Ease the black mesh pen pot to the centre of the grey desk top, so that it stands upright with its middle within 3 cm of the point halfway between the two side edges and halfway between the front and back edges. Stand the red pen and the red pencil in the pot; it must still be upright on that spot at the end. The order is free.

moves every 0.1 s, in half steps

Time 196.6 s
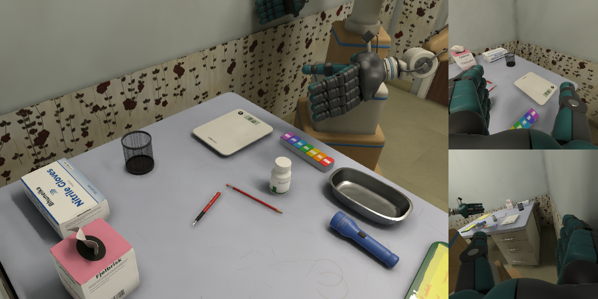C538 R565630669445507417422531554156t500404681i543593684m514593684r486593684l457593684e662573699 L566619481404528505505500600156t500597680i543407683m514407683r486407683l457407683e688543488

R500498500 L500498500t500499500i500501500m500501500r500501500l500501500
L486498486502500494500t500494500i500506500m500506500r500506500l500506500
L464500465508500486500t500488500i500512500m500512500r500512500l500512500
L443498447512498479500t500488500i500512500m500512500r500512500l500512500
L431498433512496473500t500490500i500511500m500511500r500511500l500511500
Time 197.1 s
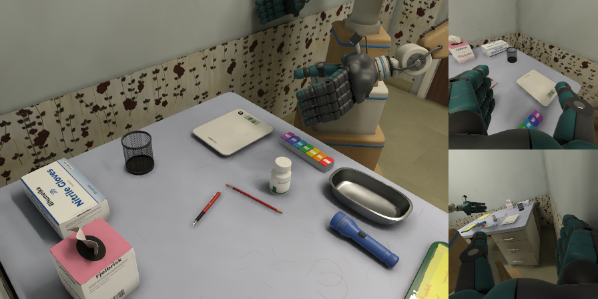C538 R565630669445507417422531554156t500404681i543593684m514593684r486593684l457593684e662573699 L557619473408540507504492600140t500585681i543419684m514419684r486419684l457419684e680539477

L431496429513492471500t500490499i500511500m500511500r500511500l500511500
L434494426513486471500t500490500i500511500m500511500r500511500l500511500
L450494439508486478500t500490500i500511500m500511500r500511500l500511500
L474498462503490486500t500490500i500511500m500511500r500511500l500511500
L489502479500494494500t500490500i500511500m500511500r500511500l500511500
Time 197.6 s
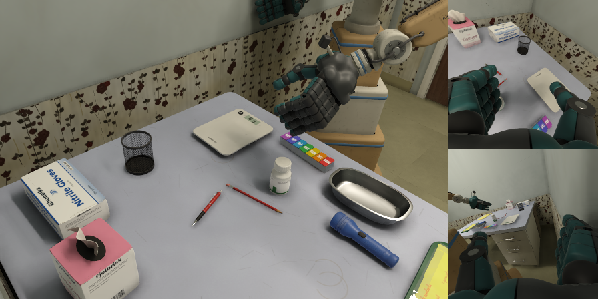C538 R565630669445507417422531554156t500404681i543593684m514593684r486593684l457593684e662573699 L543619458418558504493484598111t500572681i543436684m514436684r486436684l457436684e662529460

L493500485501494496500t500490500i500510500m500510500r500510500l500510500
L494498483501494496500t500490500i500504500m500504500r500504500l500504500
L490496481501494496500t500500499i500499500m500499500r500499500l500499500
L489496483502494494500t500499500i500501500m500501500r500501500l500501500
L490496486500494494500t500499500i500502500m500502500r500502500l500502500
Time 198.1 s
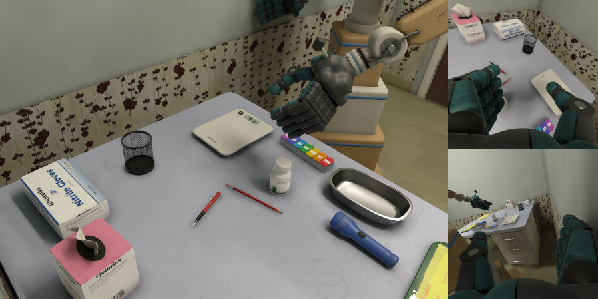C538 R565630669445507417422531554156t500404681i543593684m514593684r486593684l457593684e662573699 L541619453421562501487482598098t500565681i543441684m514441684r486441684l457441684e658528458

L493496485500494496500t500496500
L489494477502490494500
L481490454507482488500t500496500
L475488435509474482500t500500499
L476486429509470482500t500497500i500502500m500502500r500502500l500502500
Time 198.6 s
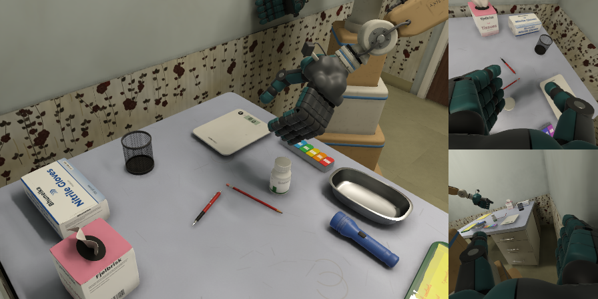C538 R565630669445507417422531554156t500404681i543593684m514593684r486593684l457593684e662573699 L536618441429570493470479593093t500562680i543443684m514443684r486443684l457443684e650524454

L479484430508470484500i500501500m500501500r500501500l500501500
L483480436509470486500t500497500
L488480440511468487500t500499500
L491478445511468489500t500499500
L491476450512468490500
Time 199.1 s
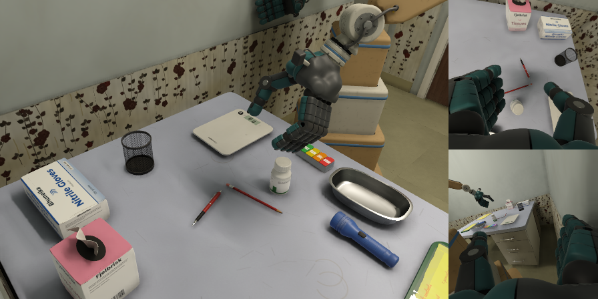C538 R565630669445507417422531554156t500404681i543593684m514593684r486593684l457593684e662573699 L531614424443581482441475577090t500560680i543444684m514444684r486444684l457444684e639519450

L491474456514468492500
L490474464514468492500
L492474469515468493500
L492472476517470496500
L492470482517470496500
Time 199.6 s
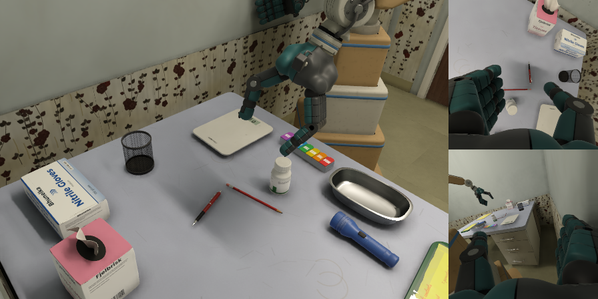C538 R565630669445507417422531554156t500404681i543593684m514593684r486593684l457593684e662573699 L528608414455587481419470551090t500560680i543444684m514444684r486444684l457444684e631516449

L492470486517470496500
L493470491518470496500
L496470494520472497500
L499470497521472495500
L503468499521472495500
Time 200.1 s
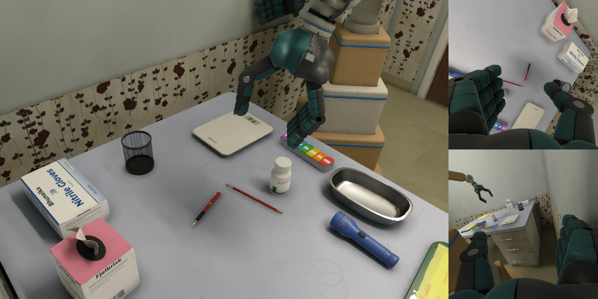C538 R565630669445507417422531554156t500404681i543593684m514593684r486593684l457593684e662573699 L527601412465593487407468519090t500560681i543444684m514444684r486444684l457444684e624514449

L510466497520472493500
L517466496518474492500
L523470496518476492500
L525472497516478491500
L525476497512482492500
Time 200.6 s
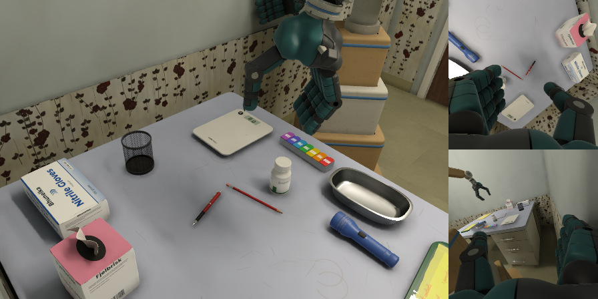C538 R565630669445507417422531554156t500404681i543593684m514593684r486593684l457593684e662573699 L532593411475597496404475491090t500560681i543444684m514444684r486444684l457444684e621509448

L520482497507488492500
L511488498
L504494501500498500500
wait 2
L504496501
hold
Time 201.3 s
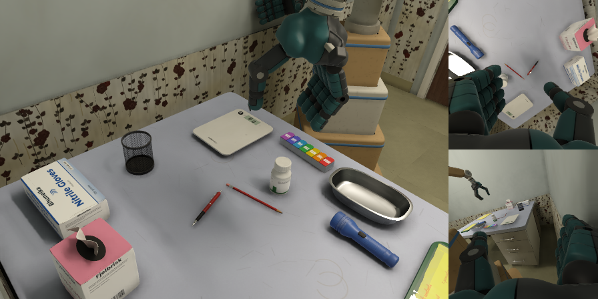C538 R565630669445507417422531554156t500404681i543593684m514593684r486593684l457593684e662573699 L533592410478597497403477487090t500560681i543444684m514444684r486444684l457444684e620508448

L506494502
L507492505
L505492504
hold
hold
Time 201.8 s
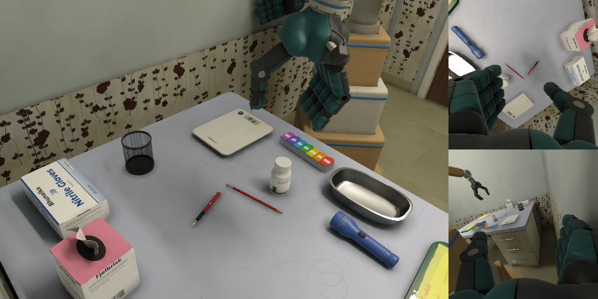C538 R565630669445507417422531554156t500404681i543593684m514593684r486593684l457593684e662573699 L534592410478597497403477487090t500560681i543444684m514444684r486444684l457444684e621506448

hold
hold
L503498503
Re506504502 L503504503e497516501
R502496501e509508505 L502508501e497520501
Re512510507 L502512501e497524501
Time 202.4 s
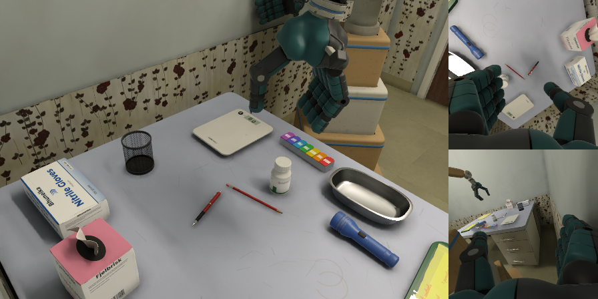C538 R565630669445507417422531554156t500404681i543593684m514593684r486593684l457593684e663574700 L534594410478597497403478487090t500560681i543444684m514444684r486444684l457444684e621508448

Re512512507 L503516503e497524501
Re514514509 L503520503e498528499
Re515514512 L504522501e497532501
Re515516512 L504526501e497534501
R502496501e517518513 L503530503e497538501
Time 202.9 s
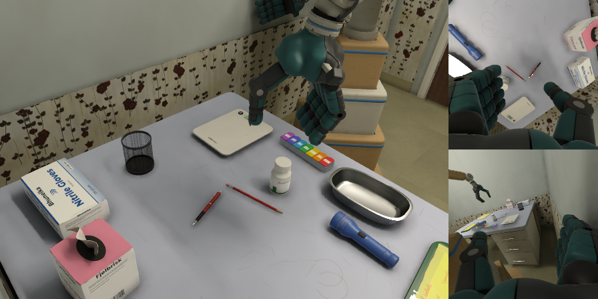C538 R565630669445508417422531555156t500404681i543593684m514593684r486593684l457593684e667578703 L534602410478597497403478487090t500560681i543444684m514444684r486444684l457444684e620515448

Re516518515 L501532503e497540501
Re515518516 L501534503e497542501
R502498501e514518518 L504536501e497542501
R503498499e514518518 L504538501e497544501
Re512516519 L504538501e496544500
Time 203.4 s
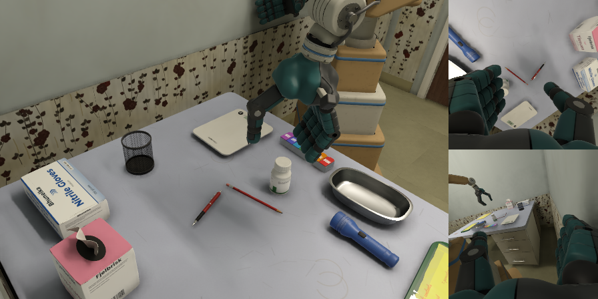C538 R565630669445508417422530555156t500404681i543593684m514593684r486593684l457593684e671582708 L534613410478597497403478487090t500560681i543444684m514444684r486444684l457444684e620526448

R502496501e509514521 L503538503e497544501
Re509512521 L503538503e497544501
R502498501497500501500e507512520 L502538501e496544500
Re507512522 L502538501e496544500
R503498499e505508526 L501536503e496540500
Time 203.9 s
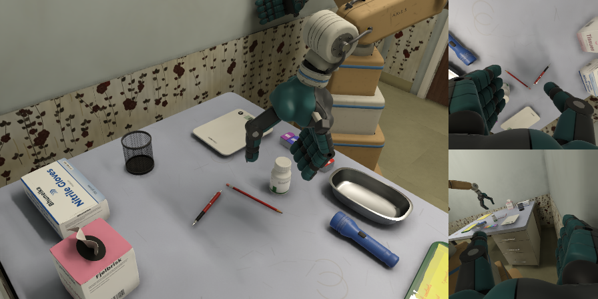C538 R565630669445507417422531555156t500404681i543593684m514593684r486593684l457593684e674585714 L534625410478597497403478487090t500560681i543444684m514444684r486444684l457444684e620537448

Re503506527 L503534503e496536500
R502498501498500499500e500502528 L503532503e496532500
R502498501e498500529 L504528501e496530500
R502500501e498498527 L502526501e496526500
Re496498522 L502522501e496524500
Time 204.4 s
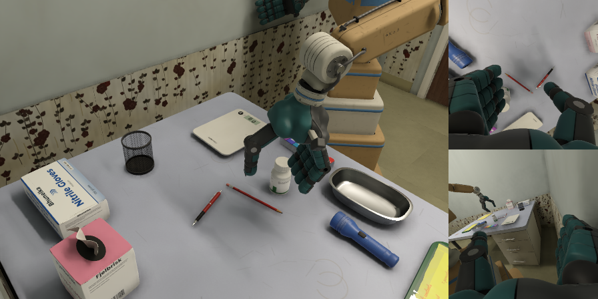C538 R565630669445508417422531555156t500404681i543593684m514593684r486593684l457593684e674585722 L534635410478597497403478487090t500560681i543444684m514444684r486444684l457444684e619544448

Re496498518 L503518503e496522500
Re496500511 L503514503e497518501
R504500501e496500509 L504512501e498516499
Re497502507 L502506501e498514499
R502500501 L502502501
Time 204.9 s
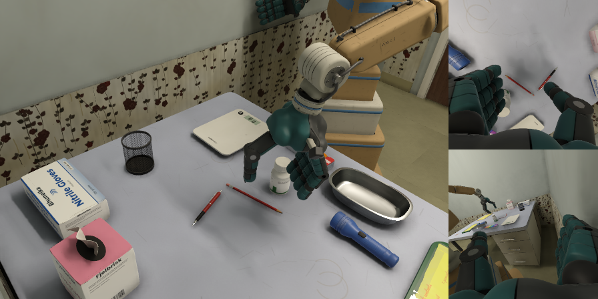C538 R565630669445507417422531555156t500404681i543593684m514593684r486593684l457593684e674583726 L534639410478597497403478487090t500560681i543444684m514444684r486444684l457444684e618547448

hold
hold
L503496503
hold
hold
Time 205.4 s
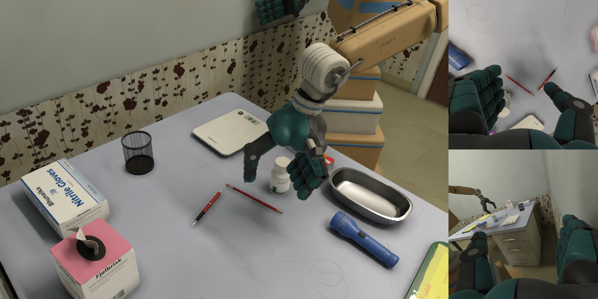C538 R565630669444507417422531555156t500404681i543593684m514593684r486593684l457593684e674584726 L534639410478597497403478487090t500560681i543444684m514444684r486444684l457444684e618548448

L507518503
L513542500
L513552500
L511550500
L510546502
